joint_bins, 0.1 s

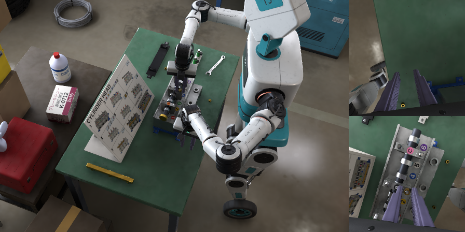R joints 85 18 -83 101 -93 96 -4, 410 -26 979, 0 1 -100, -100 7 0, 21. L joints 113 57 -126 127 90 -70 141, 355 246 921, 0 0 -100, 96 -26 0, 32. Torso joints 401. Base. Camera 401 1168 2517, 1 -56 -83, -100 -8 4

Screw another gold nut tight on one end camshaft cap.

129 128 127 128 129 128 83 42 128 128 128 128 128 128 128 65 128 128 128 128
